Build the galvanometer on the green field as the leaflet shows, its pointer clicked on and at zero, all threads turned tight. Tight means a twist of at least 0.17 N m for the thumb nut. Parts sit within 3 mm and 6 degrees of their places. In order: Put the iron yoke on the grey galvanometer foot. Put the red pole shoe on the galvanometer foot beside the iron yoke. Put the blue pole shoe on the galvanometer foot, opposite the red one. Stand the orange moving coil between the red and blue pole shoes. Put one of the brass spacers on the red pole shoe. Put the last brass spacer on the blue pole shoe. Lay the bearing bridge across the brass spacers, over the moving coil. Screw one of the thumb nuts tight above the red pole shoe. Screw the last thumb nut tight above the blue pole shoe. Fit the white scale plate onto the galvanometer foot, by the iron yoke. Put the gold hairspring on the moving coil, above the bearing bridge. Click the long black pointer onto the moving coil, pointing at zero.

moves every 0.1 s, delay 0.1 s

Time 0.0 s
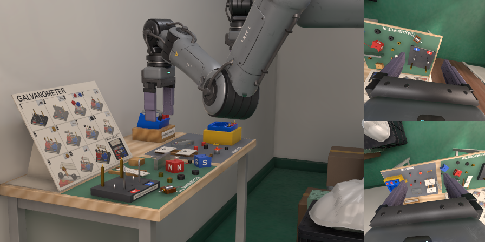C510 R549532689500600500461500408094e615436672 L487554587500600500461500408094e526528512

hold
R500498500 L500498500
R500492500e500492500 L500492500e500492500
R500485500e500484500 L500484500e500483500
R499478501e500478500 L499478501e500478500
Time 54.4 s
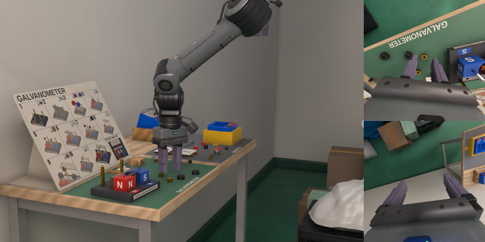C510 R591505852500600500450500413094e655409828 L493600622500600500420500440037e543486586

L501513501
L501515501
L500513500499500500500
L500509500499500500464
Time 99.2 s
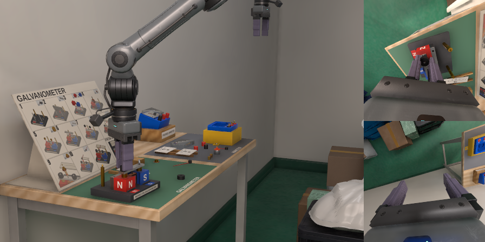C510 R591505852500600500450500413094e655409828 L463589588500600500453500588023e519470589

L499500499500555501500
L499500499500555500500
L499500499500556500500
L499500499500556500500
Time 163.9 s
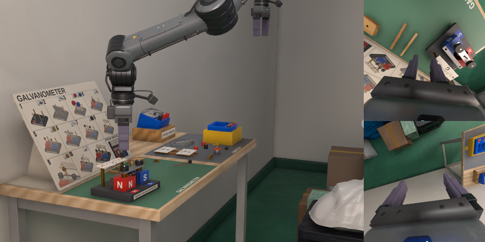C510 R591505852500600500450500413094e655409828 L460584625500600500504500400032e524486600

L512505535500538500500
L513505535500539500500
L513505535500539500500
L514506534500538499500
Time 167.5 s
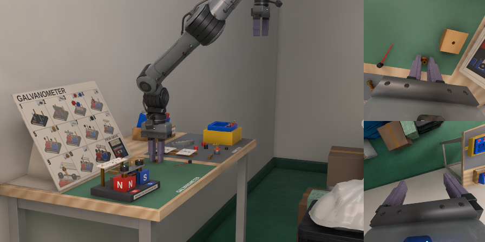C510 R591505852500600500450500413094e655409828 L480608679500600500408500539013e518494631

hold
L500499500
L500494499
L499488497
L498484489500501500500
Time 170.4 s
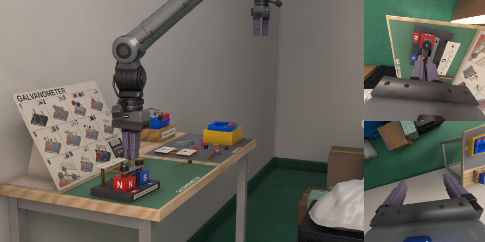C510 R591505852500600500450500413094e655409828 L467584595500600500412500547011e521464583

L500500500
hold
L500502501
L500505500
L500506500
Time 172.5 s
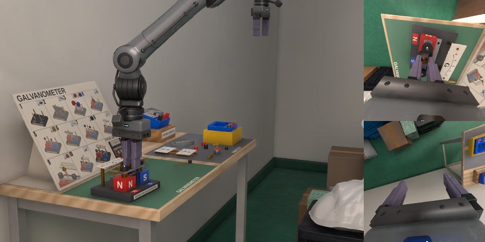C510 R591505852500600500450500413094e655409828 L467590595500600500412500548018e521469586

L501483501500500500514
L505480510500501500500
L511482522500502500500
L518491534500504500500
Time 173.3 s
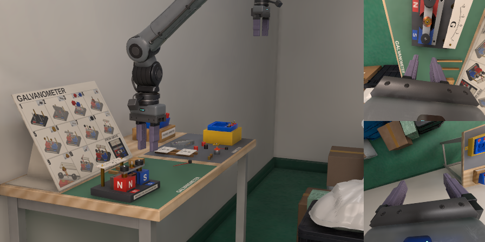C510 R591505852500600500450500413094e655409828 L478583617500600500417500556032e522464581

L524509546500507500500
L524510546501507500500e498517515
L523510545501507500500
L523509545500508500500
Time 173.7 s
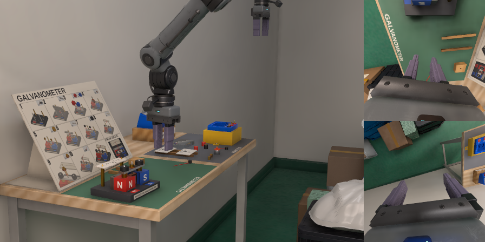C510 R591505852500600500450500413094e655408828 L489587637500600500424500565032e522471587

L524509546500508500500
L523509546500507500500
L523510544500506500500
L523511543500506500500
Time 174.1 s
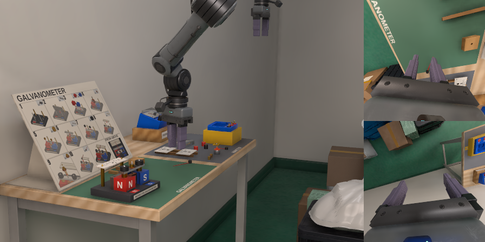C510 R591505852500600500450500413094e655408828 L499591658500600500431500573032e522481596

L521512540500506500500
L517513533500504500500
L513513524500503500500
L507513513
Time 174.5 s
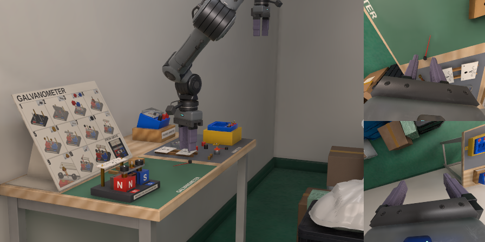C510 R591505852500600500450500413094e655408828 L507596674500600500437500578032e523490608

L501512504500501500500
L500508499
hold
hold
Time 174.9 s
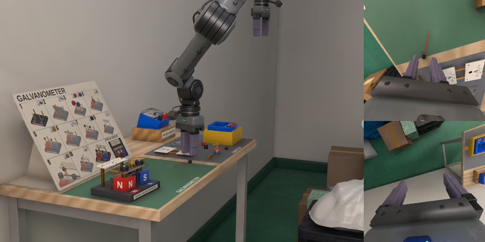C510 R591505852500600500450500413094e655408828 L508601676500600500438500579032e524492612

hold
L500504500
L501508500
L501512501
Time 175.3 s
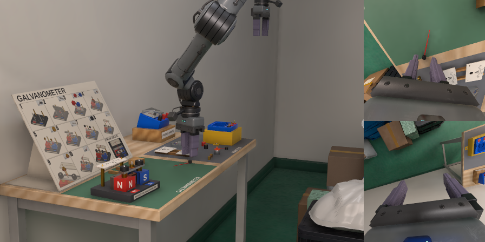C510 R591505852500600500450500413094e655408828 L508602676500600500438500579032e524493612

L501514501
L500513500
L500510499500500500468
hold
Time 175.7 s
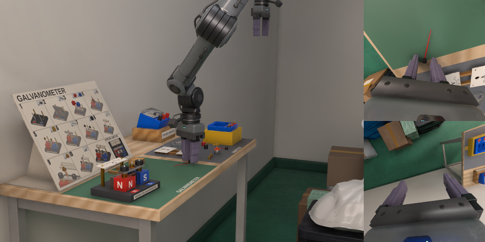C510 R591505852500600500450500413094e655408828 L508608676500600500438500579032e525494615

hold
L500500500
hold
hold
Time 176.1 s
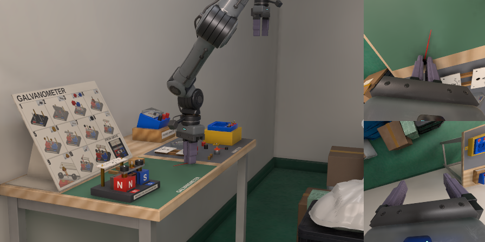C510 R591505852500600500450500413094e655408828 L508608676500600500438500579012e525495615

L500499500
L500493499
L498487496500502500500
L494484489500504500500
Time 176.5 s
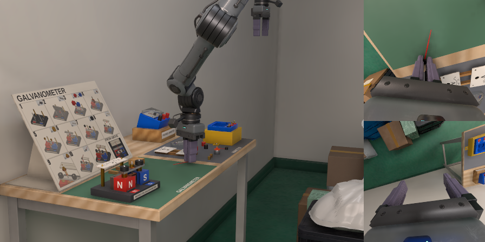C510 R591505852500600500450500413094e655408828 L508606676500600500439500579011e525494614

L489483481500507500500
L484482470500511500500
L480482462500514499500
L478484457500516499500
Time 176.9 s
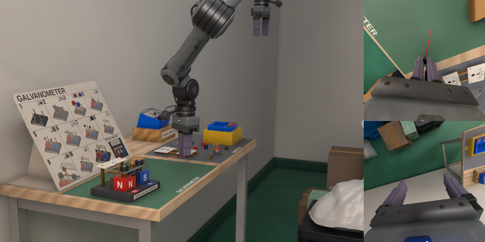C510 R591505852500600500450500413094e655408828 L504599668499600500447500585011e522488606

L477485455500518500500
L476486454500520500500
L475486454500520500500
L476486455500520500500
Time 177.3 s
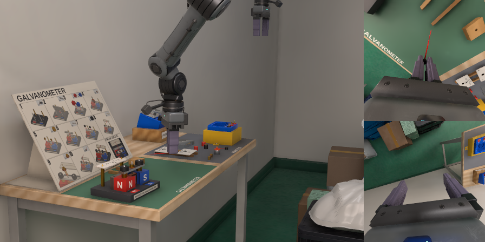C510 R591505852500600500450500413094e655408828 L493592645500600500476500597011e519476594

L477486455500520500500
L476486455500520500500
L475486454500520500500
L476486454500520500500
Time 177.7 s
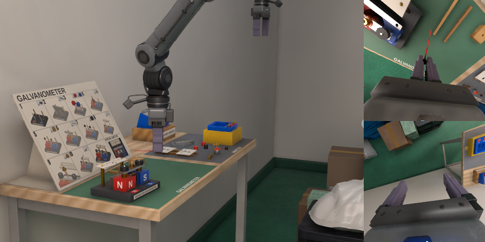C510 R591505852500600500450500413094e655408828 L482585625500600500507500600011e518465586

L477487454500519500500
L477489455500517500500
L477491458500515500500
L481498465500512500500
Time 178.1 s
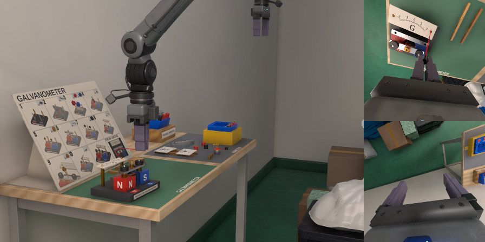C510 R591505852500600500450500413094e655408828 L472580605500600500533500594011e518457582

L487505474500509500500
L493510487500506500500
L497512496
L500508500499501501500
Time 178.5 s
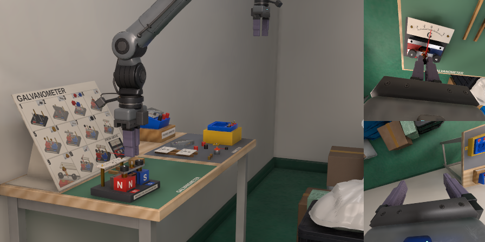C510 R591505852500600500450500413094e655408828 L467582595500600500545499589011e517458583

hold
L500500499500500500500
hold
hold
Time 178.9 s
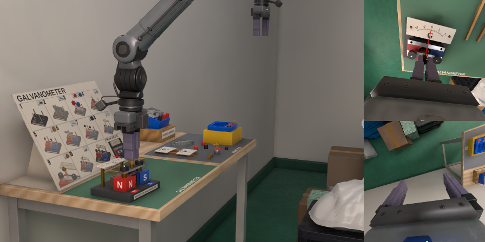C510 R591505852500600500450500413094e655408828 L467584595500600500545500589011e517460584

L500502500
L500505500
L501506500
L501505500
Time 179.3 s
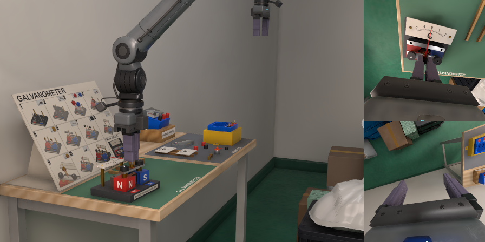C510 R591505852500600500450500413094e655408828 L467585595500600500545500589011e517460584

hold
hold
hold
L500502500
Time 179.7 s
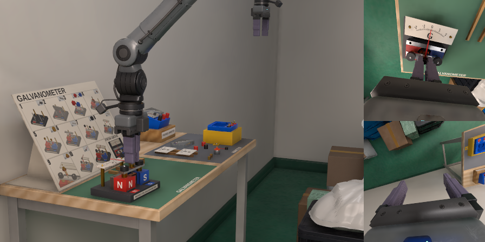C510 R591505852500600500450500413094e655408828 L468586595500600500545500589011e517461585

L500504500
L500505500
L500505500
L500507500
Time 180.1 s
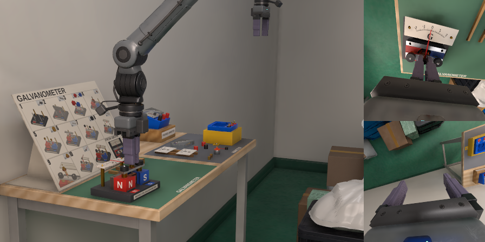C510 R591505852500600500450500413094e655408828 L467587595500600500545500589011e517462586

L501509500
hold
hold
L502505501
L502502501
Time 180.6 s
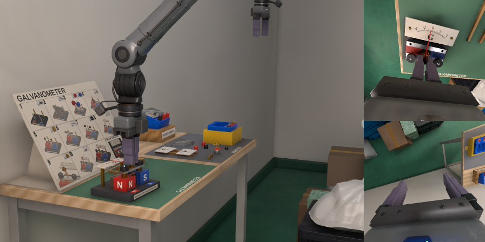C510 R591505852500600500450500413094e655408828 L467587595500600501545499589011e517463586

L502498500
L501495500
hold
hold
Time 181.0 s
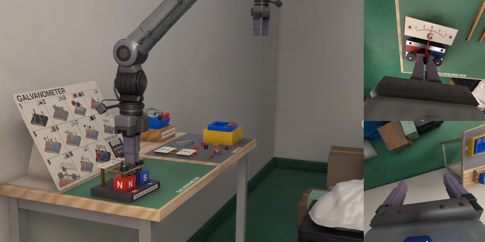C510 R591505852500600500450500413094e655409828 L467586595500600500545500589011e517461585

hold
L500502500500502500500
L500504500500503500511
L501504500500502499500
hold
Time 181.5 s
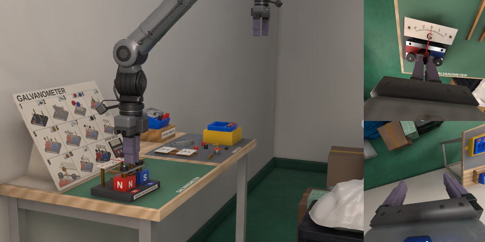C510 R591505852500600500450500413094e655408828 L467587595500600500547500588011e517462585

hold
L500500500
hold
L500498500500500500540
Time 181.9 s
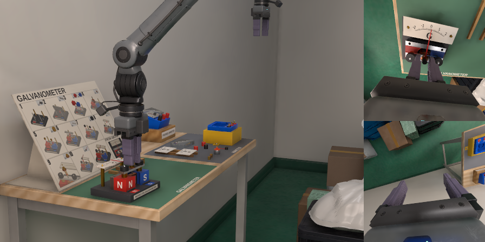C510 R591505852500600500450500413094e655408828 L468587595500600500548500588022e517462586

L500490500500500500540
L500479500500500500540
L499468499500500500540
L500463499500500500529
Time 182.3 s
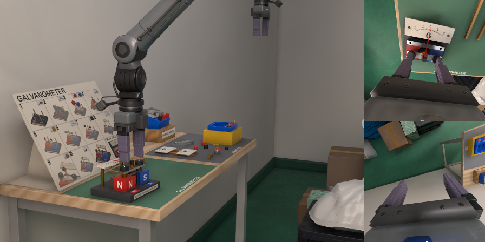C510 R591505852500600500450500413094e655408828 L467583596500600500548500588065e517459583

L500468500
L501479500
L500490501
L500497501500500500500
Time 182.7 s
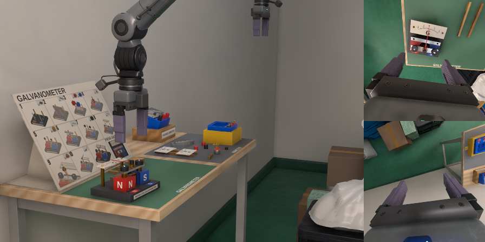C510 R591505852500600500450500413094e655408828 L468569595500600500548500588094e519449578

hold
hold
hold
hold
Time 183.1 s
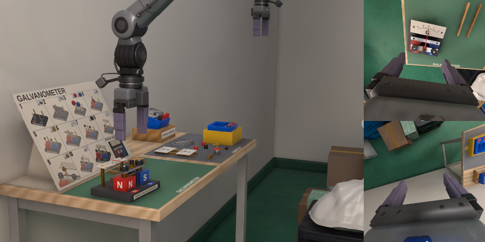C510 R591505852500600500450500413094e655408828 L468568595500600500548500588094e519448577

hold
hold
hold
hold
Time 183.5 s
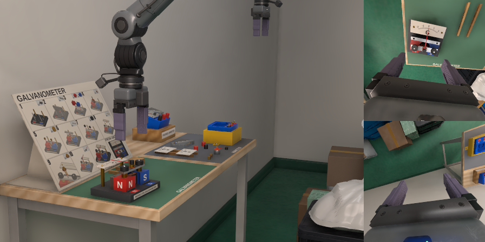C510 R591505852500600500450500413094e655408828 L468569595500600500548500588094e519448577

hold
hold
hold
hold
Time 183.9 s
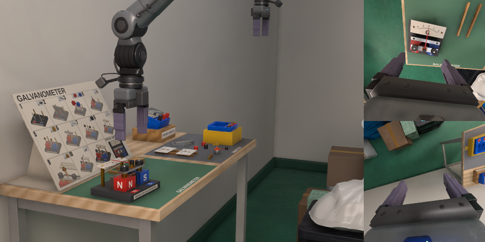C510 R591505852500600500450500413094e655408828 L468569595500600500548500588094e519448577

done
